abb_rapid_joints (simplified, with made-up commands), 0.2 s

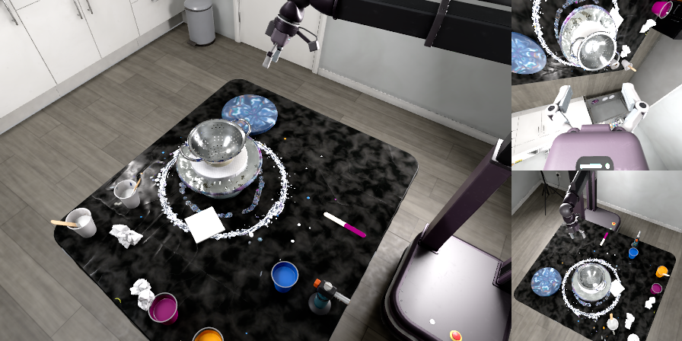R joints 81 191 196 22 -77 -5, 267 -889 492, 40 -17 -90, 90 23 36, 70. Torso joints 928. Camera 960 -447 1058, -50 -35 -79, -58 82 0
MoveAbsJ [80.8,191.5,196.0,22.2,-76.7,-4.9], v10, fine, tool0;
g_MoveTo 69.8;
Set_torso [928.1];

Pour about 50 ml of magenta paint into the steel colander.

MoveAbsJ [77.6,199.9,204.4,25.9,-74.8,9.1], v400, fine, tool0;
